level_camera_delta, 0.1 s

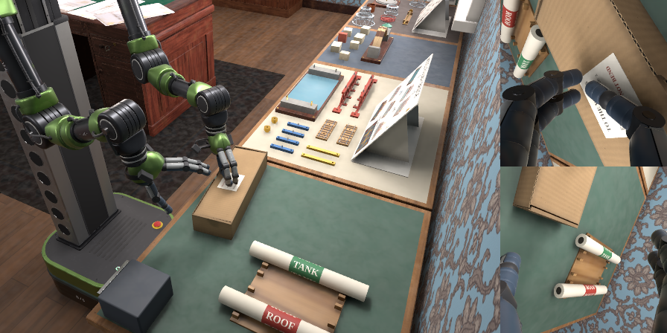R -147 660 737, 72 68 13, 65 -73 20, 126, tips 0 -75 146, 12 74 147, -12 74 146. L -45 760 890, 31 67 -68, -27 74 61, 3, tips 0 10 145, 12 -10 146, -12 -10 146. Base. Camera 843, 1 62 78, 100 -2 0

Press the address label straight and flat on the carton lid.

R500500500t500500500i500500500m500500500 L499505498500500501510t500510503i500501500m500500500 B500500500
